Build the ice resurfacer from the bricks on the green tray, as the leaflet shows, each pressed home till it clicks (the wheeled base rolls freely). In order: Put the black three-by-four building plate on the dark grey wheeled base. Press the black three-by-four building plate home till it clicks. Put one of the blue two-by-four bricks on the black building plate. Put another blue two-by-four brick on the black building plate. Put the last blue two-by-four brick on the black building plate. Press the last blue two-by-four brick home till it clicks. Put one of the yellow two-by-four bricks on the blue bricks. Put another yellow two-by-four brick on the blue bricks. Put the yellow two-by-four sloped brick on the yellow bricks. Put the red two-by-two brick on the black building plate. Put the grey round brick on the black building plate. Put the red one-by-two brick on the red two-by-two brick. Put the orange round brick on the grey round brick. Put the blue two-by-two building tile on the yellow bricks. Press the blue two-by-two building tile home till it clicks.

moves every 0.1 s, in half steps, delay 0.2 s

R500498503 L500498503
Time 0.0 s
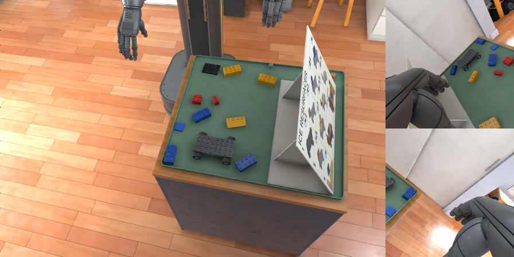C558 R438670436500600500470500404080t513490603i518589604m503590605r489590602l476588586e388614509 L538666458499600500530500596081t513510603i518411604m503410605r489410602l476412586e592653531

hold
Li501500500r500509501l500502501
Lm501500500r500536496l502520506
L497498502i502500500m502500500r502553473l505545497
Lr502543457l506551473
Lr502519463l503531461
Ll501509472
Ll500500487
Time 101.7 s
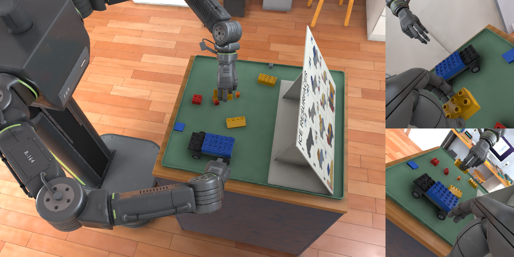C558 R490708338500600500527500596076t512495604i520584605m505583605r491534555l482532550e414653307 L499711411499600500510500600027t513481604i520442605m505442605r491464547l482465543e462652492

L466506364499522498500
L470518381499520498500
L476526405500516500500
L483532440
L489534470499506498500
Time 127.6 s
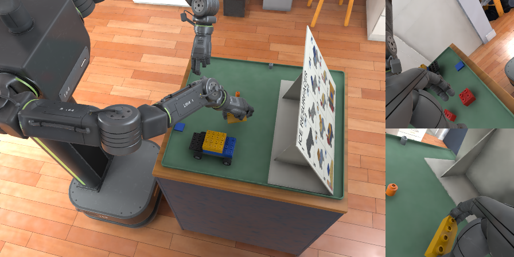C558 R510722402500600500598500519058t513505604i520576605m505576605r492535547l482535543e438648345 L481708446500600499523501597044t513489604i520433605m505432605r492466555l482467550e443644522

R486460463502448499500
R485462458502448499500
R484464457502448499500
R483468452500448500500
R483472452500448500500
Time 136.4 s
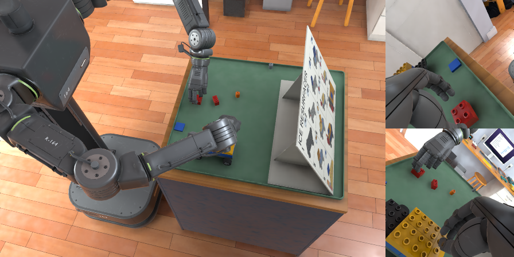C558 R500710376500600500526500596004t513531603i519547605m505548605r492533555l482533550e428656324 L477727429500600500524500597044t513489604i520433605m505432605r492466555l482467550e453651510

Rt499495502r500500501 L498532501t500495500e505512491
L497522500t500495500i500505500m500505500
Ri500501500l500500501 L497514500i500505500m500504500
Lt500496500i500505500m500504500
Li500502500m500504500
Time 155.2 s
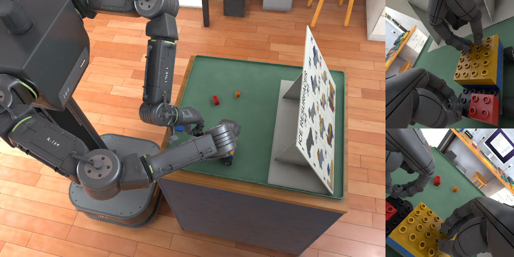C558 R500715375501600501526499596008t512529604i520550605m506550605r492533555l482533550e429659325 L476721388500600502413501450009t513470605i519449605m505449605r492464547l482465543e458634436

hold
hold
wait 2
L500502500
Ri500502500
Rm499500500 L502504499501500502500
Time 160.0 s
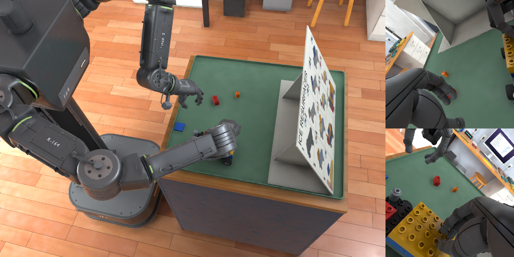C558 R500715375501600501526499596008t512529604i520549605m505550605r492533555l482533550e429659325 L477714414500600500407500462028t513481604i520440605m505440605r492466555l482467550e460617459

L580554566500514500500e521586604
L569554542500512500500e517588573
L549548523e512572541
Ri500501500 L529538511e508548514
R497500500 L512524503
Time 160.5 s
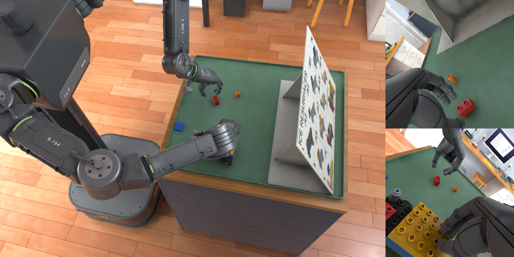C558 R500715376501600501526499596007t512529604i520549605m505550605r492533555l482533550e428659325 L492724427499600500404499471028t513481604i520440605m505440605r492466555l482467550e463630478

Rm501500500
Ri500501500
hold
Ri500501500
hold
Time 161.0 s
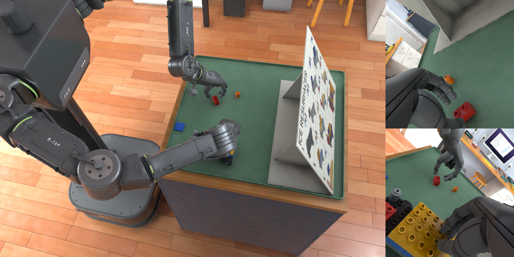C558 R500715376501600501526499596008t512529604i520549605m506549605r492533555l482533550e429659325 L494727428500600500404499471028t513481604i520440605m505440605r492466555l482467550e464633478

hold
hold
L497498500
L496498498
Rm499501501
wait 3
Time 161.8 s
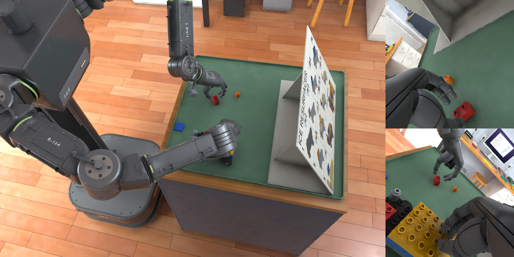C558 R500715376501600501526499596008t512529604i520550605m505549605r492533555l482533550e429659325 L494727427500600500404499471028t513481604i520440605m505440605r492466555l482467550e464633478

hold
Ri500499500 L502512499e502518503
Rm501501500 L504524499502502499500t500498500i500503500m500503500e505538506
L503532500t500496500i500505500m500505500e505542506
L503530500m500505500
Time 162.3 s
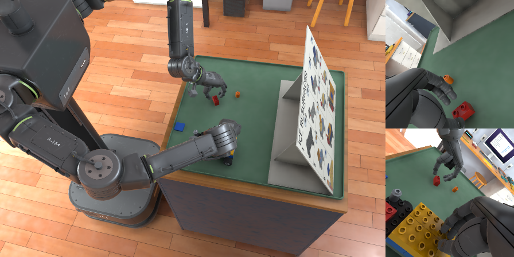C558 R500715376501600501526499596008t512529604i520550605m505549605r492533555l482533550e429659325 L494728427499600500404499472027t513480604i520441605m505441605r492466555l482467550e464636478

L498522501t500497500i500505500m500505500
L497512500t500497500i500505500m500505500
Ri500501501m500501501 Lt500497500i500505500m500505500
Lt500497500i500505500m500505500
Lt500501500i500501500m500501500
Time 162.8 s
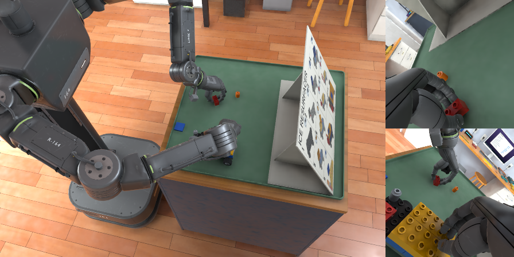C558 R500715376501600501526499596008t512529604i520549605m506550605r492533555l482533550e429659325 L494733427500600500404500472014t513476604i520449605m505449606r492466555l482467550e465640478

Lt500494498i499503498m500503498l500500499
Lt501486496i499506498m500506497r500500498l500500498
Lt502482494i499508497m500508496
Ri501502500 L500496500r500500497l501500498
L498490501i498509497m499509496l501500498
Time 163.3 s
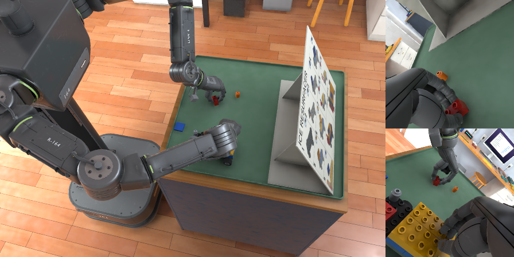C558 R500715376501600501526499596008t512529604i520549606m505550605r492533555l482533550e429659325 L494733427500600500404500472011t513474604i520450605m506450605r492466554l482467549e465640478

L498482501r500500498
L497474500r500500498l500500498
Ri500499500 L497466500
L497462500r500500498l500500498
Ri499499500 L500464500
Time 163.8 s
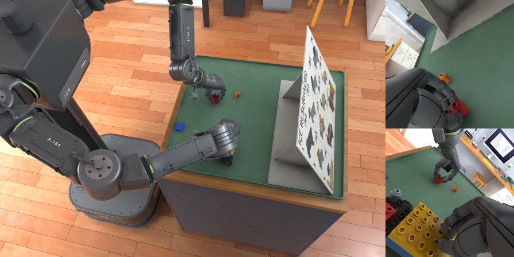C558 R500715376501600501526499596008t512529604i521551606m505549605r492533555l482533550e429659325 L494729427500600500404500472011t513474604i520450605m505451605r492466551l483467546e464638480

L500468500r499499498l500499498
Rm499501500
L497488500
hold
Lt501484495r500499499l500499499
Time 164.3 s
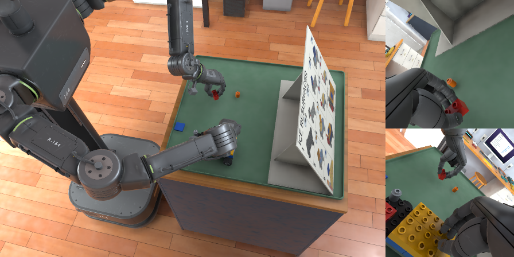C558 R500715376501600501526499596008t512529604i520550606m505550605r492533555l482533550e429659325 L494724427500600500404500472011t513474604i520450605m505451605r491466548l482466543e464635481

hold
hold
L492482483500506500500e500484490
Ri501499499m501501500 L484466464500514500500e499474483
Rm501501501 L474448434500524500500e500466467
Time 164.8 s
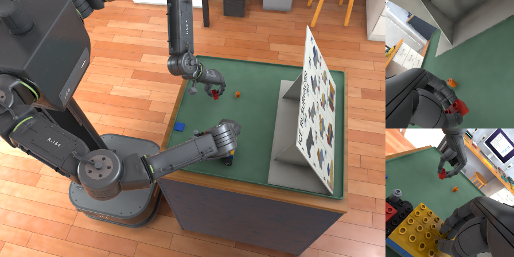C558 R500716376500600501526499596008t512529604i520550606m504550605r492533555l482533550e429659325 L494723427500600500404500473011t513474604i520451605m505451605r492465547l482465543e464634481

L465440410499532498500e500466454
L455442391500536500500e500466439
L450448379500540500500e500474429
L448460373498540501500e500484419
L447472368498540501500e499492414
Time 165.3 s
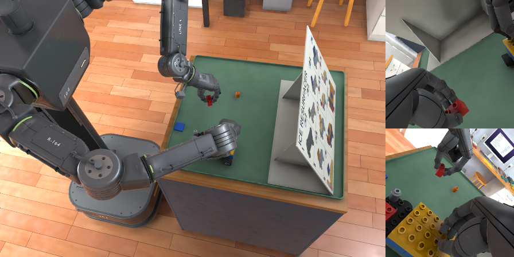C558 R500715376501600501526499596008t512529604i521549605m505550605r492533555l482533550e429659325 L487713409500600500400500493011t513474604i520451605m505451605r492465547l482465543e463628471

L448486370497540500500e497502413
L449498377497538500500e495510413
L457514397499534498500
L467526419500528500500e500540442
L478534449e505550468
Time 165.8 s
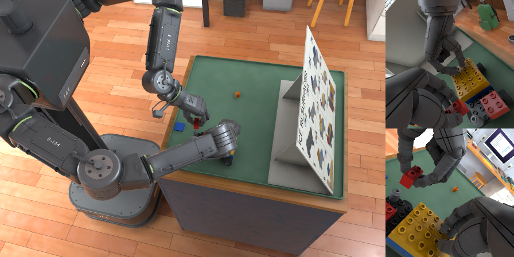C558 R500715375501600501526499596008t512529604i521549605m505550605r492533555l482533550e429659325 L477710384500600500402500520011t513474604i520451605m505451605r492465547l482465543e462627454

Ri499500501 L487534474498510501500e507548487
L494524492e507536499
hold
hold
hold
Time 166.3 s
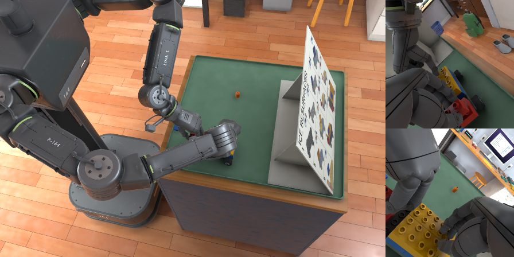C558 R500715375501600501526499596008t512529604i520549606m505550606r492533555l482533550e429659325 L474716378500600500404500528011t513474604i520451605m505451605r492465547l482465543e463635450

Ri500501500
Lt501483494i499508497m500507497r500499499
Ri500501499m500500499
hold
hold
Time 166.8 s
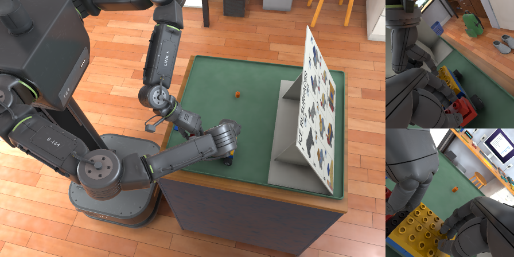C558 R500715375501600501526499596008t512529604i520550605m505550605r492533555l482533550e429659325 L474716378500600500404500528011t513474604i520451605m505451605r492464547l482465543e463635450

Ri501500500 L500498503
Rm500500501
hold
Ri500500501
hold
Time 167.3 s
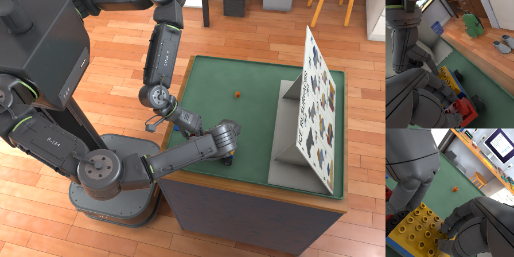C558 R500715375501600501526499596008t512529604i521550605m505550605r492533555l482533550e429659325 L475716378500600500404500528011t513474604i520451605m506451605r492464547l482465542e463635451

hold
Ri499500500
L498502501499498498500
L497504500499496498500
L496508501499494498500
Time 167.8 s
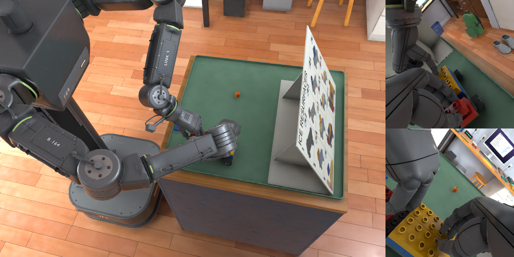C558 R500715375501600501526499596008t512529604i520550605m505550605r492533555l482533550e429659325 L475716378500600499404500528011t513474604i520451605m506451605r492464547l482465542e463635451

hold
L498508501
L498510501
L498512501
Ri501499500 L498516501t503483494m499508496
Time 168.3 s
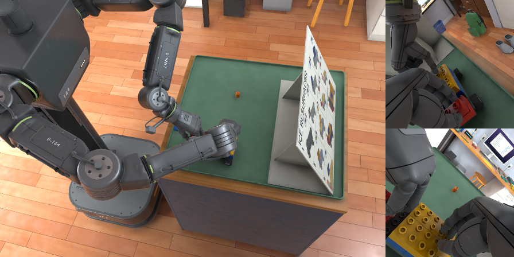C558 R500715375501600501526499596008t512529604i519550605m505550605r492533555l482533550e429659325 L474717378501600499403501525011t512474604i520451605m506451605r492464547l482465542e463637450

L498518501
hold
L498510501
Ri500501500
hold
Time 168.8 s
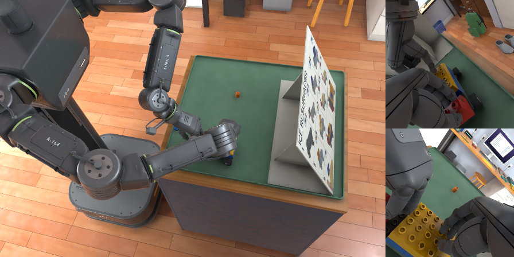C558 R500715376501600501526499596007t512529604i520549605m505549605r492533555l482533550e429659325 L474719378501600499403501525010t513474604i520451605m505451605r492464547l482465542e463638450

hold
hold
L498506501t502489497i499505499m500505499
L498502501t500497500i500501500m500501500
Ri499501500 Lt500501500i500499500m500499500
L498500501t500501500i500499500
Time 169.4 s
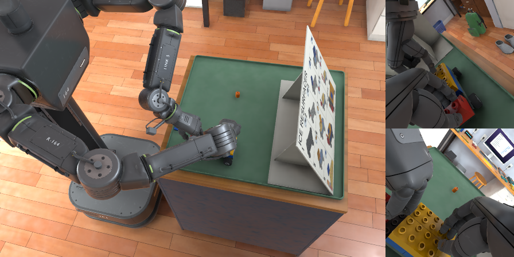C558 R500715376501600501526499596007t512529604i520549605m505549605r492533555l482533550e429659325 L474719378501600499403501525011t513474604i520451605m505451605r492464547l482465542e463638450

Lt500501500i500498500m500498500
L498498501t500502500i500497500m500497500
L498494501t500503500i500496500m500497500
Ri501501500m500501500 L497488502i500496500
Ri501500500 L488472504499504498500t501500500i500496500m500497500r500500501l500501502
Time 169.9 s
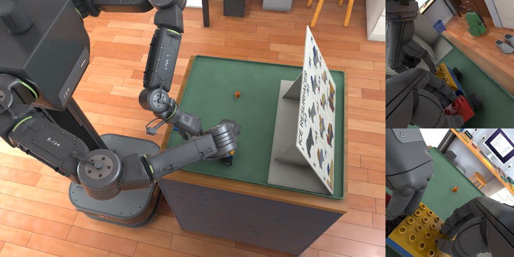C558 R500715375501600501526499596008t512529604i519550605m505550605r492533555l482533550e429659325 L475719378501600499403501525017t512477604i520448605m505448605r492464547l482465542e463638450

L481458515499508498500t501500500i500496500m500496500r500502505l500502504
L480454546500520500500t500502500i500496500m500495500r500501504e502456557
L489458583500530500500i500497500r500501506e501452598
L512470613501538502500l500500501e497456632
L536480627501540502500m500499500r500501504l501500501
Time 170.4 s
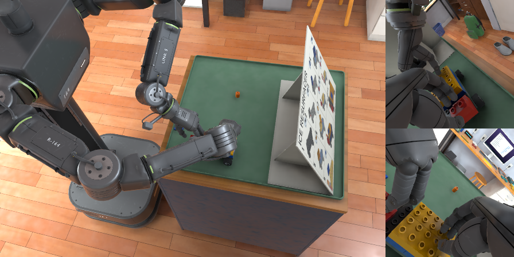C558 R500715375501600501526499596008t512529604i520550605m505550605r492533555l482533550e429659325 L472713381501600499405501531025t513479604i520442605m505442605r492465551l482467546e464631457

L558492628501542502500r500500502l501500501e482494662
Rm500499500 L569502626501544502500r500500501l500500501e475526668
Ri500500501 L578510622500544500500l500500501e466538654
L586516618502544499500l500500501e461544635
L594524612502544499500l500500501e463548605
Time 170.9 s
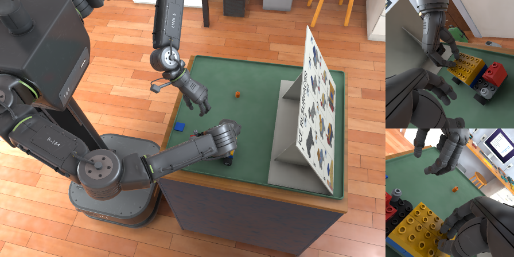C558 R500715376501600501526499596008t512529604i520549605m505550605r492533555l482533550e429659325 L482710405500600499418500557028t513481604i520441605m505441605r492466555l482467548e461631489

L597530604502544499500l500500502e471550576
Ri500501500 L602540593502544499500e483556546
L600546579500542497500e493562523
Ri500502500 L591550558499538498500e506568498
L577550536499532498500
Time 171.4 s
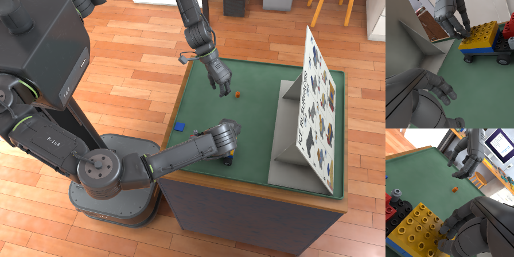C558 R500715376501600501526499596007t512529604i520548605m505549605r492533555l482533550e429659325 L501716426499600500438499579028t512481604i520441605m505441605r492466555l482467550e456641505

L552546518499522498500
L529540508500514497500
Ri500502501 L511526501
hold
Ri500503501
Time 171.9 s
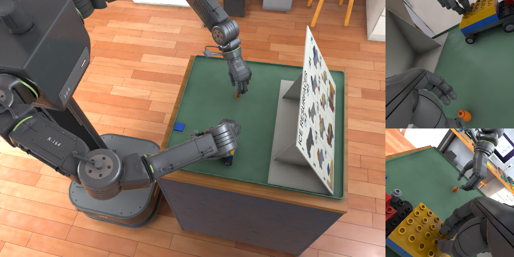C558 R500715376500600501526499596007t512529604i520549605m505549605r492533555l482533550e429659325 L514726433499600500453500588028t512481604i520441605m505441605r492466555l482467550e457651502

hold
hold
Ri501503500
hold
Ri501502500 L496498498
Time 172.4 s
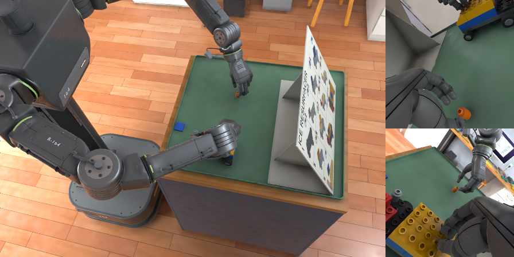C558 R500715376500600501526499596007t512529604i519549605m505549605r492533555l482533550e429659325 L515727433500600500453500589028t512481604i520441605m505441605r492466555l482467550e458652502

Ri500499500
Ri500498500m500501501
L498498497
hold
hold
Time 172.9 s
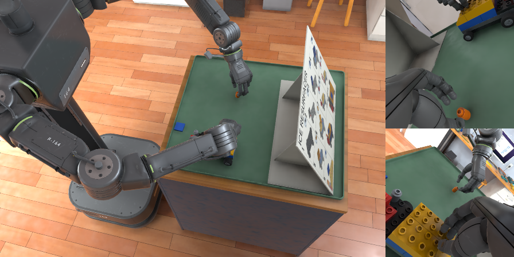C558 R500715376501600501526499596008t512529604i520550605m505549605r492533555l482533550e429659325 L515727432500600500453500589028t512481604i520441605m505441605r492466555l482467550e458652502

Rm500502501 L497498500
hold
L497504500
L497518500
L497528500t500495500i500504500m500505500
L497532500
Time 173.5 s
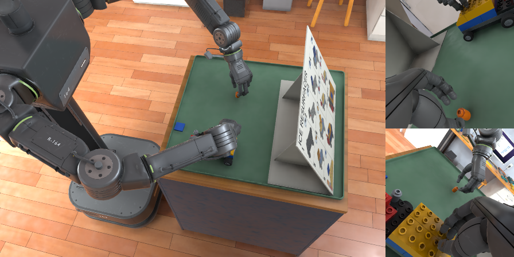C558 R500715376501600501526499596008t512529604i520550605m505549605r492533555l482533550e429659325 L515727432500600500453500589028t512481604i520441605m505441605r492466555l482467550e458652502

L499526498i500504500m500505500
Rm500502500 L499518498t500496500i500504500m500505500
Li500504500m500505500
Lt500496500i500504500m500505500
Rm501502501 Lt500496500i500504500m500505500
